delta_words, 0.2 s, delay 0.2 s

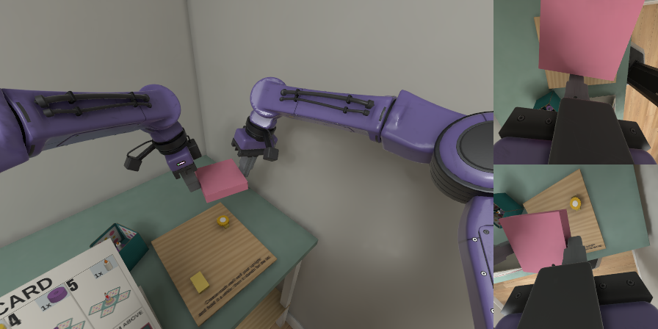R -8 378 470, -28 96 5, 87 23 44, 0. L -132 379 415, 19 98 7, 42 -1 -91, 0. Base. Camera 639, 0 61 80, 100 0 0

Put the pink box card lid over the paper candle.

R left 2 near 1 tipaway 0 open 1 L right 2 tipaway 0 B500500529
